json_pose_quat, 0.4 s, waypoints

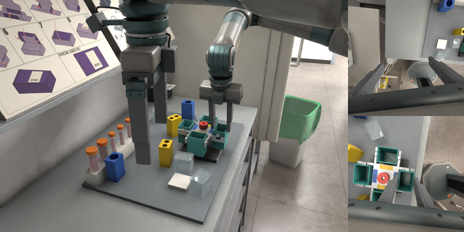R 507 -223 1024, -5 -20 -98, -97 25 0, 43. L 635 204 1231, 0 0 -100, 0 -100 0, 128. Base. Camera 523 620 1484, 15 -88 -45, -99 -16 -2
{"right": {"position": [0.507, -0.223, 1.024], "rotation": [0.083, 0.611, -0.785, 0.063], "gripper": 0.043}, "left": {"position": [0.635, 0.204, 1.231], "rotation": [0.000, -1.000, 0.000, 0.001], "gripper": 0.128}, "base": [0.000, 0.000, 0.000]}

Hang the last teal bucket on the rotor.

{"right": {"position": [0.502, -0.222, 1.020], "rotation": [0.091, 0.609, -0.785, 0.065], "gripper": 0.036}, "left": {"position": [0.636, 0.204, 1.230]}}
